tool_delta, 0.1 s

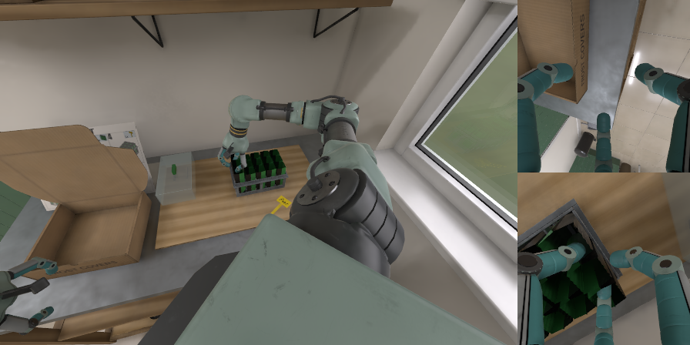R -103 540 524, -22 97 -7, -69 -11 72, 37, tips 0 -31 146, 14 8 142, -27 17 146. L -472 470 76, -16 95 28, 72 31 -63, 75, tips 0 46 147, 39 -23 147, -39 -23 147. Base. Head -57 48. Camera 687, 0 74 67, 100 0 0

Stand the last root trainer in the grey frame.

R497499512500500500485t500511496i500500499m509486495 L500500500500500500501t500500500i500500500m500500500 B500500500 E500500
